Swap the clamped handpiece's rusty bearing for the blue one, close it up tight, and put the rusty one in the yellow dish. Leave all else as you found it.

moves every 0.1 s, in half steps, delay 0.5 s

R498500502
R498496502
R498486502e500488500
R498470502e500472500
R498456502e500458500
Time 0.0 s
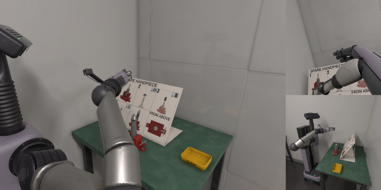C519 R474539420462522590580460544080t513490603i518589604m503590605r489590602e492573306

R498444502e500448500
R500436502e500442502
R500438502e500444500
R498444502e500446500
R498446502e500446500
R498444502e500446500
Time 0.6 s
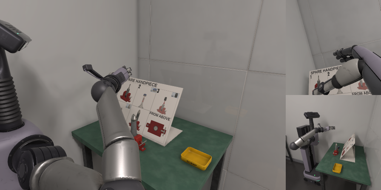C519 R474535420462522590580460544080t513490603i518589604m503590605r489590602e492568306

R498444502e500446500
R498446502e500446500
R498444502e500446500
R498444502e500446500
R500446502e500446500
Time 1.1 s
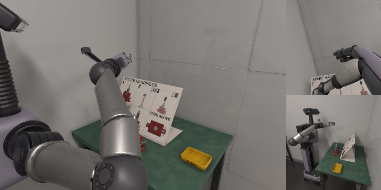C519 R474522420462522590580460544080t513490603i518589604m503590605r489590602e492556307

R500452502e500450498
R498462502e501460496
R498478502e500476498
hold
hold
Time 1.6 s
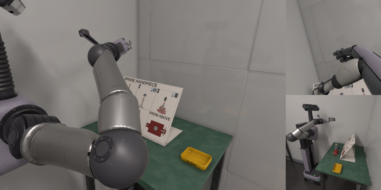C519 R474509420462522590580460544080t513490603i518589604m503590605r489590602e492541307

hold
hold
Rr500497501
Ri501500500m501500500r500480499
Ri502500500r501451484
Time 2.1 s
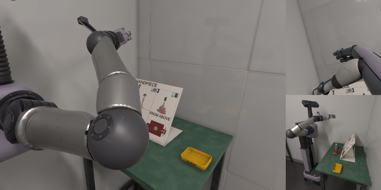C519 R474503420462522590580460544080t513490603i518589604m503590605r489590602e492536306

Rm502500500r502449462
Rr502467457
hold
Rr501499490
Rr500500495
R501502504500502502500t500505501i500492501m500494500
R512512514497510508500t500512501i500485501m500488500
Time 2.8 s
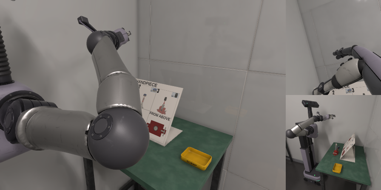C519 R474503420462522590580460544080t513490603i519589604m504590605r490543587e492536306

R526528527491520515500m500488500
R543548544487532524500t500512500i500489500m500488500
R555566557482544533500t500512500m500488500e513452551
R560580560478554541500t500506500i500495500m500493500
R557586555478558545500t500506500i500496500m500495500
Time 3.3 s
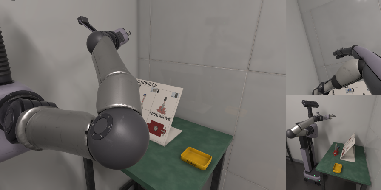C519 R474503420462522590581460544080t513490604i520587605m505588605r492534557e492536306

R546590539478560545500t500507500m500497500r500500499
R530594524478562545500t500501500i500499500m500499500
R515596507476562544500t500507499i500496499m500496499
R500600498476562544500t500499500i500499500m500499500
R489600492475562546500
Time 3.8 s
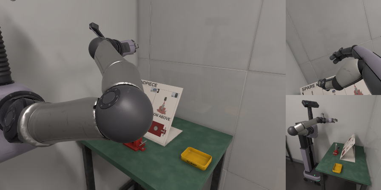C519 R485514429480526594595482525049t513508604i520570605m505570605r491533556e494528314

R480600488475560546500t500498500r500500501
R470596488475560546500t500499500
R459594488475560546500
R447588490475560546500
R439584491476560544500
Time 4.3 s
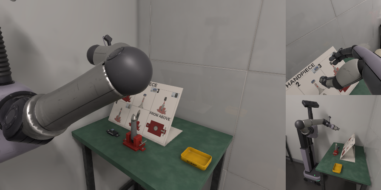C519 R492536434512541590596517480039t513514604i520566605m505566605r491534555e494514332

R436576492478556541500
R442566493481548537500
R454550496484536530500
R468534496490526521500
R482516499
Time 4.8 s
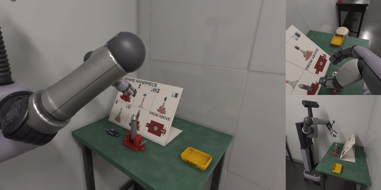C519 R487558431531564570566539436042t513512604i520567605m505566605r491533556e491509352

hold
R496500499
hold
hold
hold
